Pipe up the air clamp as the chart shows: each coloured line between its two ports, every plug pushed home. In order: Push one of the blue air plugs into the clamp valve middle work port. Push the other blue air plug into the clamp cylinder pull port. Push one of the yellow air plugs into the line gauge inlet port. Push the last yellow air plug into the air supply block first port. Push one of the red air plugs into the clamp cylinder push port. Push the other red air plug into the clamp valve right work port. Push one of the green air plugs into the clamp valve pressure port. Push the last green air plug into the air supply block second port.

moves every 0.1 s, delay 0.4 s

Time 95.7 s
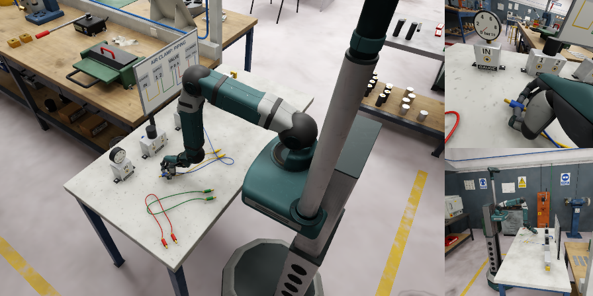C547 R438770468461588474451504587001t518534606i519557608m506543564e484634455

R540484550498515497500t502515492i504484489
R540487550498514498500t502517491i504482488
R538489547499513498500t503518490i504481487
R533491540499511499500
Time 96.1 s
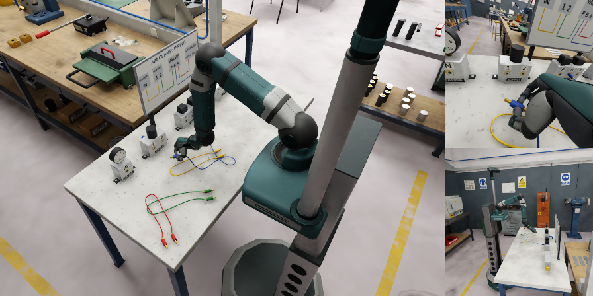C547 R452758486459589480468507595001t518534606i519557607m506545563e496623465

R523495528500508499500
R512498514
Rt502514492i503485489
Rt502510495i503488492m500501499
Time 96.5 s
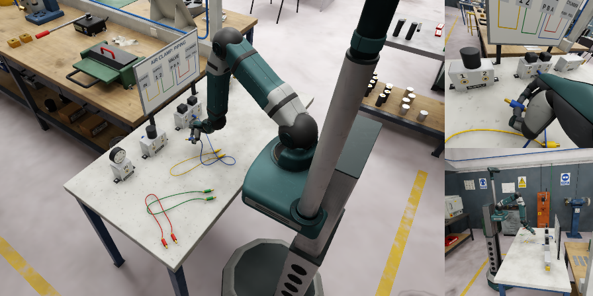C547 R468753506458589486488510599001t517534606i519557608m506545563e508617473

Rt501506497i502491494
hold
R500500500 B501500499
B507500492
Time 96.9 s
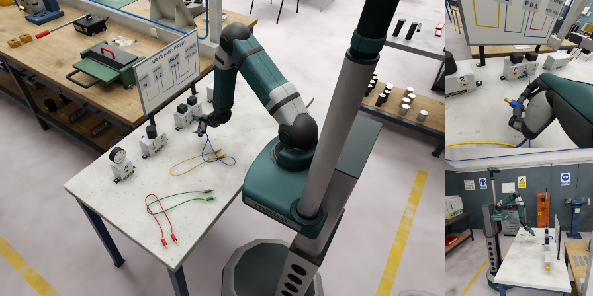C547 R472752511458590488493510599001t518534606i519557608m506545563e510617475

B517500477
B529499459
R499502503 B540498444
B548497435
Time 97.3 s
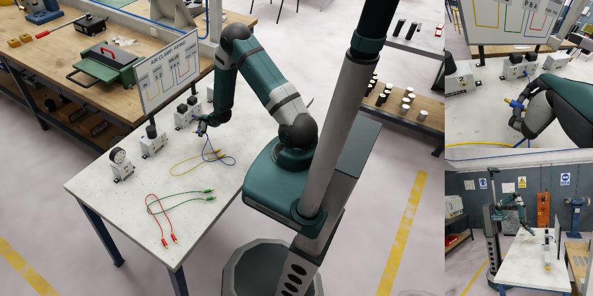C547 R472752511457590488493510599002t518534606i519557608m506546562e510617476

R500500501 B552497430
B553496429
B551497431
B545497440
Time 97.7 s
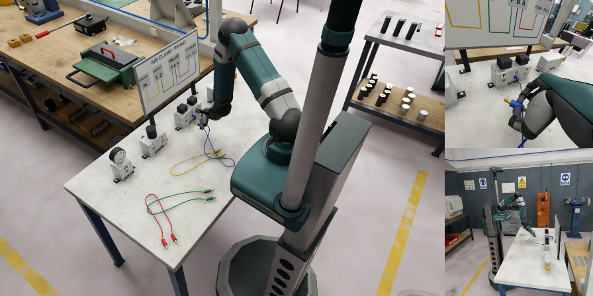C547 R475752531456590494505510599002t518534606i519557608m506546562e508617493

B537498451
B526499465
B514499482
R500499498
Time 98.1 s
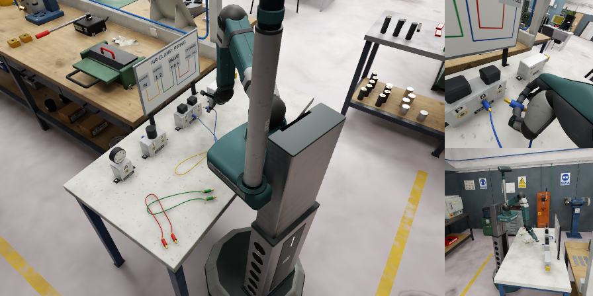C547 R485752561456590502525510596002t518534606i519557608m506546562e510617517

hold
hold
hold
R501501502
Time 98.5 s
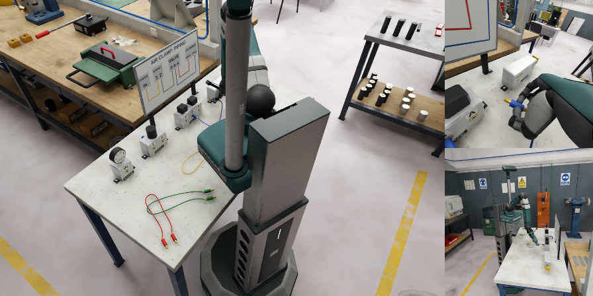C547 R491752574456590506534510593002t518534606i519557608m506546562e511617525

R510502509500503500500
R520505519499505500500
R529508531497507499500
R537511539496509499500
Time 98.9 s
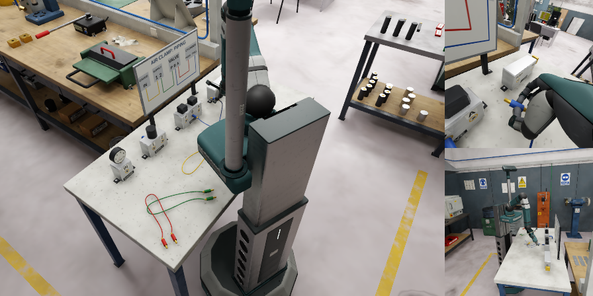C547 R491752573456590506534510594002t518534606i519557608m506546562e511617525

R542512544496510500500t502509496i502489493m500499501
R544513546496510500500t502511495i502487491
R544513547496509499500t502513493i501485489
R542514548496507499500t503515491i498484488
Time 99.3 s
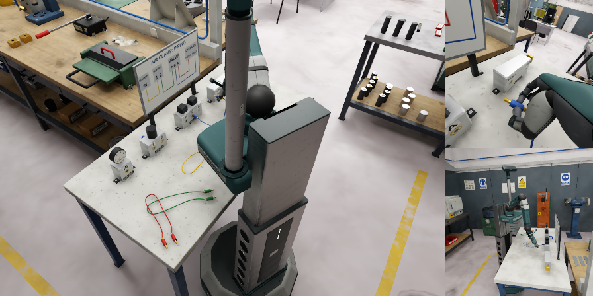C547 R500755583457590507541512590002t518534606i519557608m506546562e518621528

R537516547497506499500t504517490i502483487
R530516543498505500500t503518490i504482487
R517515534499503500500
R506512525
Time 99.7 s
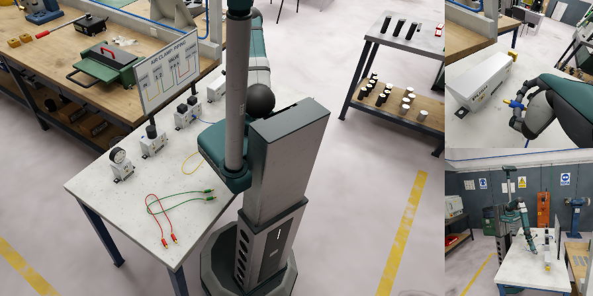C547 R517760602459591507553518583001t517534606i520556607m506545563e528632533

R501507513
hold
Rt502516492i504483488
Rt502512494i503486491m500501499
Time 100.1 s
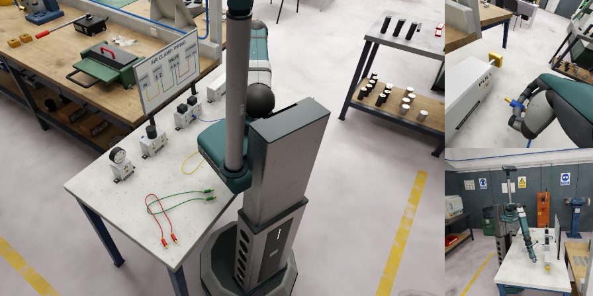C547 R526767619459591506558521579001t518534606i519556607m506545563e531646537

R499500501500499500500t501508497i502490494
R492501507498498499500t501506497i502491494
R484502512496496499500
R482502512496496499500m500500501
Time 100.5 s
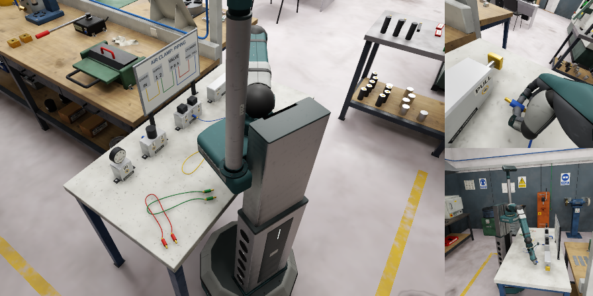C547 R526768621459591506558521579001t518534606i519556607m506545563e532648537

R485501510497497499500
R490500508498498500500t501508497i502490494
R492500506t501507497i502491494
R492501505498501501500
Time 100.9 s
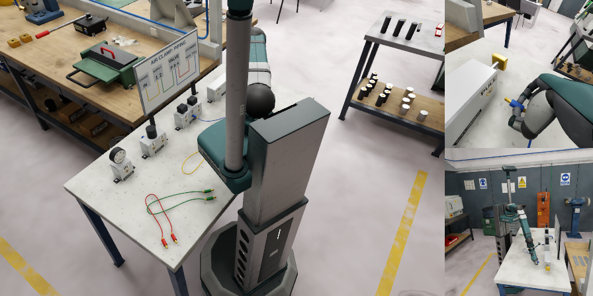C547 R522769624460591501555523581002t518534606i519557607m506546562e529652537

R492500506496503502500
R495499504
Rt501508496i501490494
Rt502510495i502488492
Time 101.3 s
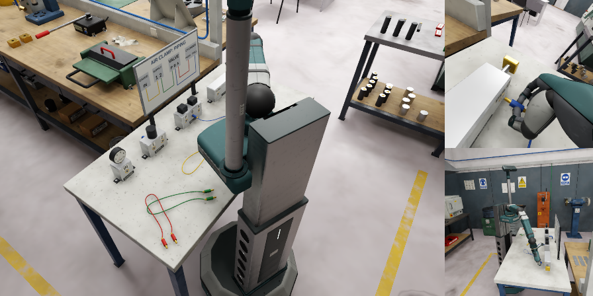C547 R518769627460591498553526581002t518534606i519557607m506546563e527656538

Rt502512494i502486491
Rt502514493i503485490
R500500501499501501500t503517491i504483488
R497500502494505502500t503518490i504482487
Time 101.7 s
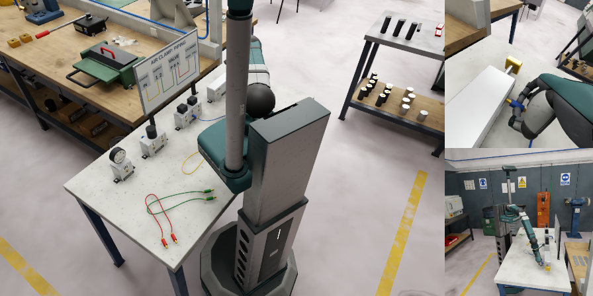C547 R516769628458591495554529579002t518534606i519557607m506546563e526658538

R495499504490508504500t503519489i504480486
R494499505489509504500
R494500506489509503500
R494500506491507502500
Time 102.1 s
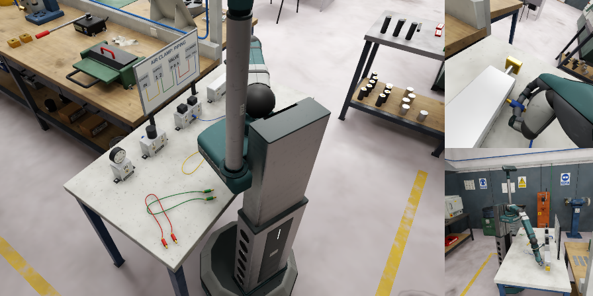C547 R516769628457590495555531577002t518534606i519556607m506546563e526659538

R493499505493505501500
R494499504496503501500
R495500502t506520488i504481487
Re499516496
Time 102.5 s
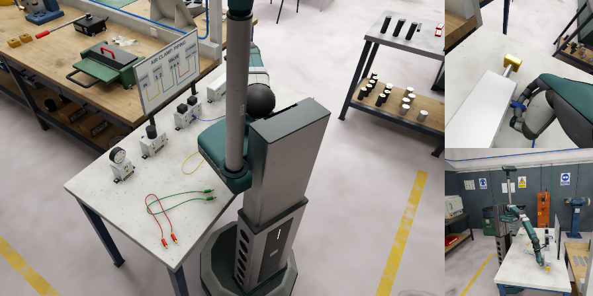C547 R514769629452586486563545563001t515535606i519556608m506546563e526672537

R497499502499500500500e499515495
Re499516495
R497500502500500500500
hold
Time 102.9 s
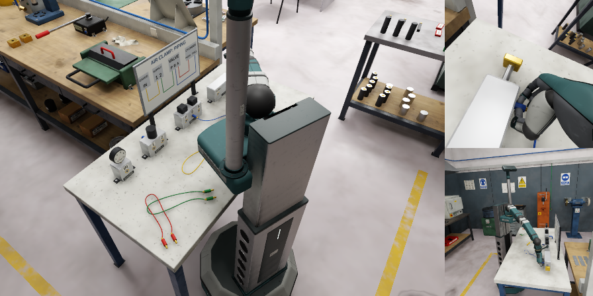C547 R513769629450585484565549559001t514535606i519556608m506546563e525678535

hold
R499500500500500500500t505515492i503485491
R502500499t502505497i501494497
R503499498t500499500i500501500
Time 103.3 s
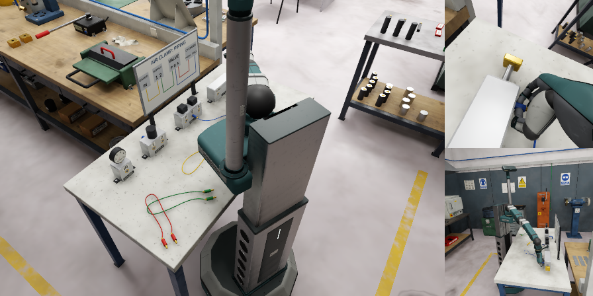C547 R513769629450585484565549558001t514535606i519556608m506546563e525683534

R503498498t500497500i500503500
R507491493500500500500t500494500i500505500
R512483487t501491500i499510499m500499505
R511478478503493498500t502494501i498510499m500499506
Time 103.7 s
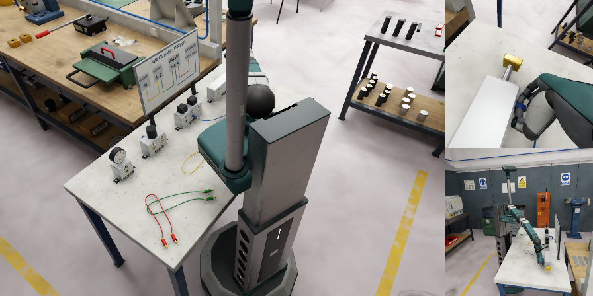C547 R513768629450585484565549558001t514535606i519557608m506546563e525676536

R506483467506482495500t503497501i499506499m500500506
R501486459508475493500t502500500i499501500m500500506
R497490454510468490500i500498500m500499505
R493493448512460486500m500499504
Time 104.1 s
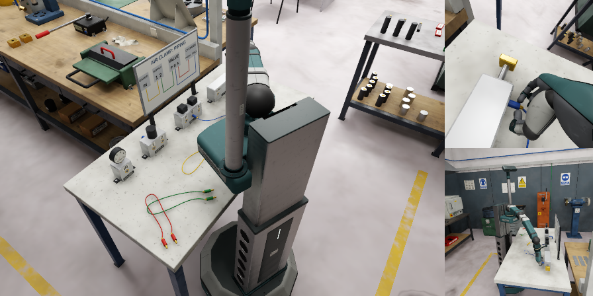C547 R516764626451586484565548559013t514527606i518565608m506545565e527657538

R490497445514455482500
R488499446515454480500m500500501
R486501448515454478500t501500500m500500501
R486502448515455476500
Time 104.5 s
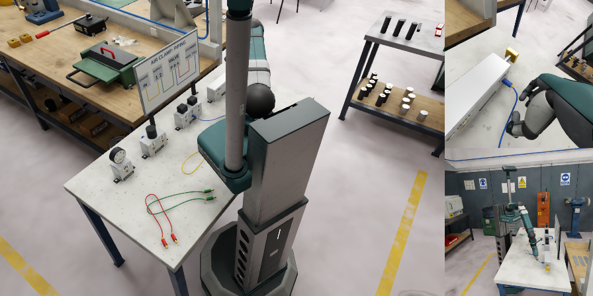C547 R517758608469593481539531587015t517526606i517568608m506544572e526632533

R486504445516457475500
R486505442517458474500
R486507442516463475500
R487507446513470480500
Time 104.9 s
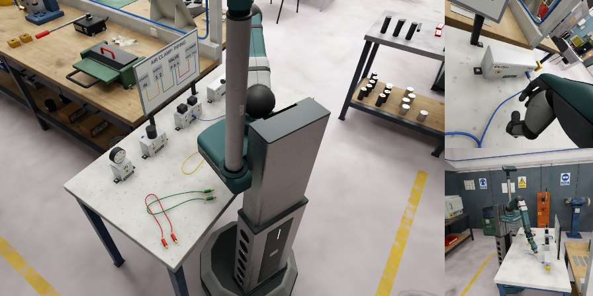C547 R515758586509600496480505598014t517526606i517568608m506544574e521621528

R491506461509480486500
R496504481504490494500
hold
hold
